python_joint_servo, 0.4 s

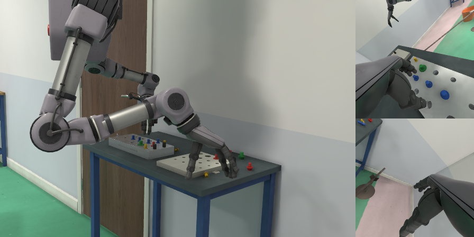R joints -25 12 134 0 -72 0, 335 -329 158, 1 -19 -98, 100 8 -1, 96, tips 15 -12 123, 26 105 124, 5 106 125, -16 106 122, -40 102 103. L joints -7 59 73 98 -87 -106, 281 563 89, -7 -1 -100, -8 100 0, 73, tips 15 -5 125, 25 -92 126, 5 -94 125, -11 -40 66, -27 -38 59. Torso joints 614. Base. Camera 21 -1318 500, 21 96 -18, 98 -21 3
right.servo_j([-0.436, 0.207, 2.339, -0.004, -1.258, 0.002])
right.gripper.move(0.096)
right.move_thumb(0.015, -0.012, 0.123)
right.move_index(0.026, 0.105, 0.124)
right.move_middle(0.005, 0.106, 0.125)
right.move_ring(-0.016, 0.106, 0.122)
right.move_little(-0.040, 0.102, 0.103)
left.servo_j([-0.124, 1.037, 1.265, 1.714, -1.520, -1.845])
left.gripper.move(0.073)
left.move_thumb(0.015, -0.005, 0.125)
left.move_index(0.025, -0.092, 0.126)
left.move_middle(0.005, -0.094, 0.125)
left.move_ring(-0.011, -0.040, 0.066)
left.move_little(-0.027, -0.038, 0.059)
torso.move(0.614)
base.move(0.000, 0.000, 0.000)

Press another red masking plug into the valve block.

right.servo_j([-0.437, 0.208, 2.339, -0.003, -1.257, 0.003])
left.servo_j([0.005, 0.864, 1.385, 1.541, -1.483, -1.564])
left.gripper.move(0.044)
left.move_thumb(0.015, -0.021, 0.125)
left.move_index(0.023, -0.080, 0.126)
left.move_middle(0.005, -0.076, 0.125)
left.move_ring(-0.012, -0.039, 0.065)
